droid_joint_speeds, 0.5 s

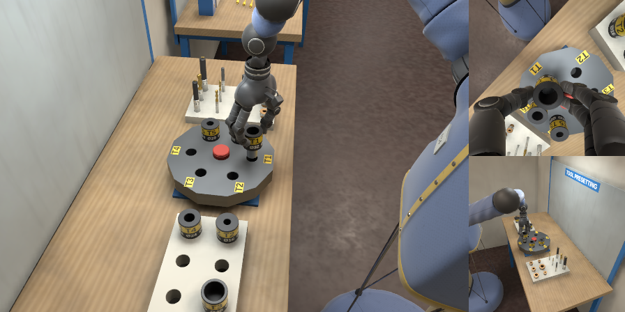R joints 125 32 -113 130 -68 19 131, 573 -96 164, 1 2 -100, 57 82 2, 44, tips 0 -34 176, 15 33 178, -15 33 178. Torso joints 615. Base. Camera 360 629 805, 25 -67 -70, -94 -34 0

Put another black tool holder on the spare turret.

[-0.06, 0.00, -0.02, 0.01, 0.01, -0.07, 0.01, 0.81, 0.000, 0.000, 0.000, 0.000, 0.000, 0.000, 0.000, 0.000, 0.000, 0.000, 0.000, 0.000, 0.000]
